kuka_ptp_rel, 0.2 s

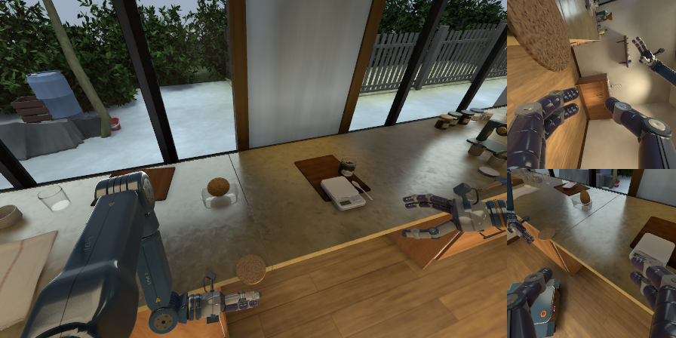R joints 120 14 56 50 -77 -26, 689 -156 231, 6 82 -57, 100 -7 0, 105, tips 0 -62 145, 12 60 146, -12 60 146. L joints 95 45 124 91 -77 -47, 383 164 32, 62 -77 -15, -12 -28 95, 35, tips 0 27 145, 12 -25 147, -12 -25 147. Torso joints 806. Camera 158 41 682, 70 38 -60, 47 -88 -1

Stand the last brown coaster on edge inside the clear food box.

R: PTP_REL {A1 -0.03, A2 0.01, A3 -0.05, A4 0.00, A5 -0.02, A6 0.01}
R: GRIP(105.0)
L: PTP_REL {A1 -3.90, A2 -8.05, A3 0.50, A4 13.40, A5 -9.75, A6 6.57}
L: GRIP(34.8)
